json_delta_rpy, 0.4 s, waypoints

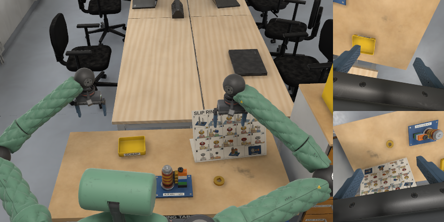R 595 -446 479, 0 0 -100, 0 100 0, 110. L 765 176 434, 0 1 -100, 0 100 1, 110. Base. Camera -479 -144 1490, 76 -2 -65, -5 -100 -3

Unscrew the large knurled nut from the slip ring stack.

{"right": {"position": {"x": -3.0, "y": 5.7, "z": 3.9}, "rotation": {"roll": -0.3, "pitch": -0.2, "yaw": 0.0}}, "left": {"position": {"x": -2.9, "y": 5.6, "z": 1.2}, "rotation": {"roll": -0.4, "pitch": -0.2, "yaw": 0.0}}, "base": {"forward": -46.0, "left": 92.1, "turn_left": -0.1}}
